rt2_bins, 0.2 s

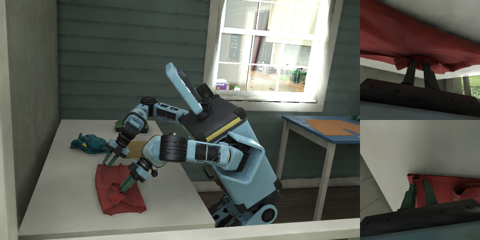R 580 -199 827, 55 0 -84, -84 0 -55, 20. L 524 114 840, 66 12 -74, -18 98 0, 20. Base. Camera 665 1451 1514, -26 -93 -26, -97 25 8

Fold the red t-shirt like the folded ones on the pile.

0 118 128 128 128 137 130 208 120 128 128 127 135 128 209 128 128 128
